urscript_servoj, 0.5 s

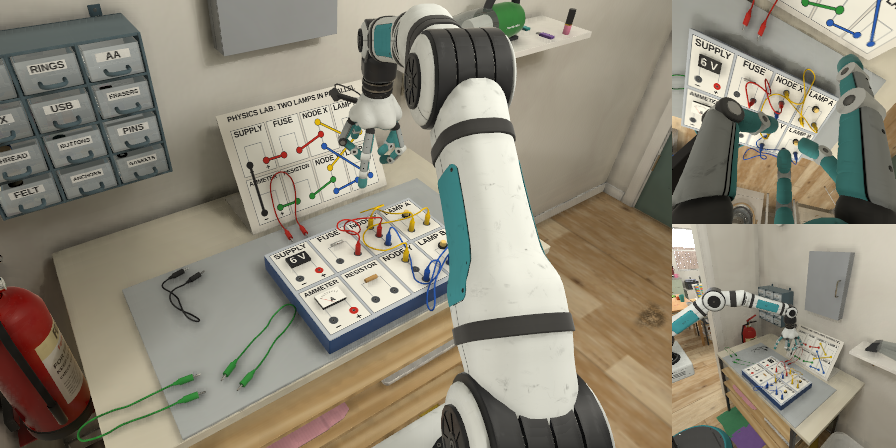R joints 24 49 60 0 69 94, 695 -287 256, 3 -2 -100, -48 -88 0, 34, tips 0 -24 137, 92 -30 144, 15 20 136, -15 21 137, -91 -29 144. Torso joints 729. Base. Camera -35 255 811, 66 -41 -63, -52 -85 1
servoj([0.4240, 0.8465, 1.0467, -0.0033, 1.2123, 1.6434])
rq_move(200)
set_thumb([0.000, -0.024, 0.137])
set_index([0.092, -0.030, 0.144])
set_middle([0.015, 0.020, 0.136])
set_ring([-0.015, 0.021, 0.137])
set_little([-0.091, -0.029, 0.144])
set_torso([0.729])
set_base([0.000, 0.000, 0.0000])

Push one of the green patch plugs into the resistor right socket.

servoj([0.4085, 0.8011, 1.1257, -0.0038, 1.1797, 1.6592])
rq_move(197)
set_thumb([0.000, -0.026, 0.133])
set_index([0.113, -0.037, 0.129])
set_middle([0.016, 0.021, 0.133])
set_ring([-0.016, 0.021, 0.133])
set_little([-0.113, -0.037, 0.129])
set_base([0.000, 0.000, -0.0002])
